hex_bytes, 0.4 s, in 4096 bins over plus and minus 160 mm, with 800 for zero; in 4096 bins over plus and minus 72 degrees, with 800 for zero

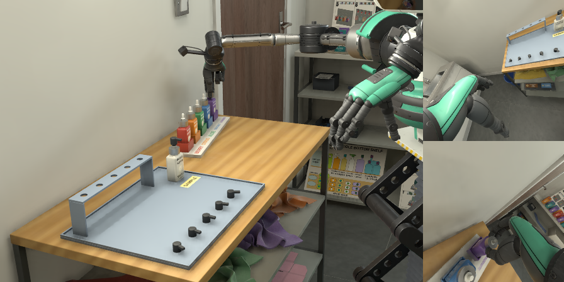R -22 526 1929, 0 100 0, -2 -1 100, 23, tips 16 29 124, 24 67 125, 6 66 125, -11 43 56, -22 42 51. L 272 362 981, 0 100 0, 99 0 16, 96, tips 15 12 123, 21 -106 124, 4 -106 125, -13 -107 122, -28 -104 102. Base. Camera 636, -1 34 94, 100 3 0

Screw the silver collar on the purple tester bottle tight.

7FD8018048018007DCC887ED78981A80C83980F80184481D800800800800800800800800800800800800000800800800800800800800800800800800800800800800800800800
